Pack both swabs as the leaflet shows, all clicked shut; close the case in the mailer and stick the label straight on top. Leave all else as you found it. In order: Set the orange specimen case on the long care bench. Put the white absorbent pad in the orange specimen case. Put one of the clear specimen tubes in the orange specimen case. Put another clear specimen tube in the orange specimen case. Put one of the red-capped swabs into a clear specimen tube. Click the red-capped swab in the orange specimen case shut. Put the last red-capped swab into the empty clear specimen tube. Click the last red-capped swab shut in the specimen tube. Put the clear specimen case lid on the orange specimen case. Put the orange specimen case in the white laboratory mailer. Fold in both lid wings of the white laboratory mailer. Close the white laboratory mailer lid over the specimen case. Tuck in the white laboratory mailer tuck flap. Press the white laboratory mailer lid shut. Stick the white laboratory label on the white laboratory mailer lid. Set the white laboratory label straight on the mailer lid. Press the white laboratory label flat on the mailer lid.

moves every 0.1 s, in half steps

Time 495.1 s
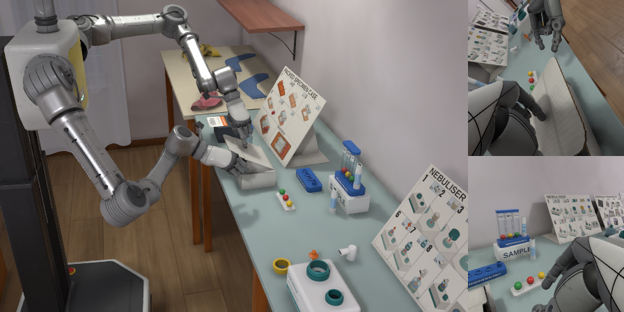C528 R505706609550578538579477443013t515530634i516571635m507547580r489543571e427683525 L505704663510598519455488589050t511494634i516404636m507453580r489456571e438613738

R488488494480466500500e516454454 L480534497
R489488495480468500500e519450454 L483534497
R490488493480468502500 L486532498
R491488494480466502500 L490526497i500500501
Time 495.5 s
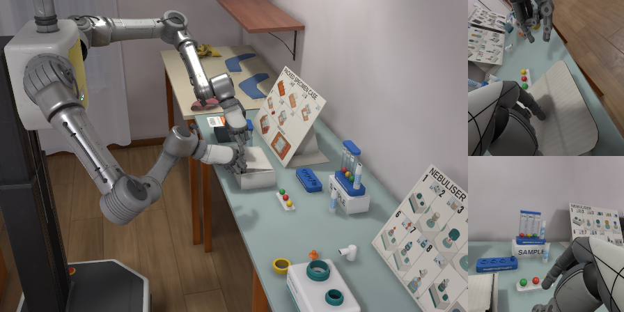C528 R503704608541584536590471467013t515530634i516571635m507547580r489543571e430673516 L502711663510598519456487589050t511494634i516404635m507453580r489456571e438618738

R489490495481466501500 L492520499
R490490500481466501500 L494512499
R492492503480466500500
R492494506480468500500e523452481 Li501500500
